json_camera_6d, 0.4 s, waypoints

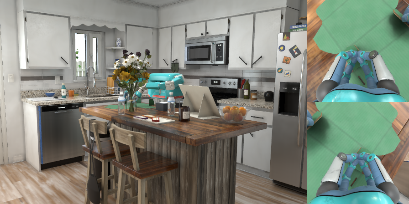R -312 -18 3042, -27 86 -44, -61 20 77, 0, tips 0 -7 121, 4 0 121, 0 6 121, -4 0 119. L -220 -2 2933, -60 80 -3, -59 -41 70, 2, tips 0 8 122, 6 0 122, 0 -7 123, -4 0 120. Base. Camera 1340, 0 -99 -12
{"right": {"position": [-0.312, -0.018, 3.042], "rotation": [-0.745, -0.476, -0.468, -0.611, 0.203, 0.765], "gripper": 0.000, "thumb": [0.000, -0.007, 0.121], "index": [0.004, 0.000, 0.121], "middle": [0.000, 0.006, 0.121], "ring": [-0.004, 0.000, 0.119]}, "left": {"position": [-0.220, -0.002, 2.933], "rotation": [-0.547, -0.436, -0.714, -0.585, -0.411, 0.699], "gripper": 0.002, "thumb": [0.000, 0.008, 0.122], "index": [0.006, 0.000, 0.122], "middle": [0.000, -0.007, 0.123], "ring": [-0.004, 0.000, 0.120]}, "base": [0.000, 0.000, 0.000]}

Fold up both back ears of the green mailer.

{"right": {"position": [-0.304, 0.014, 3.034], "rotation": [-0.728, -0.486, -0.483, -0.615, 0.153, 0.774], "gripper": 0.000, "thumb": [0.000, 0.022, 0.094], "index": [-0.032, 0.000, 0.078], "middle": [0.000, -0.032, 0.077], "ring": [0.031, 0.000, 0.080]}, "left": {"position": [-0.231, 0.027, 2.948], "rotation": [-0.562, -0.447, -0.696, -0.593, -0.369, 0.716], "gripper": 0.000, "thumb": [0.000, -0.007, 0.114], "index": [-0.012, 0.000, 0.110], "middle": [0.000, 0.014, 0.109], "ring": [0.012, 0.000, 0.110]}, "base": [0.000, 0.000, 0.000]}
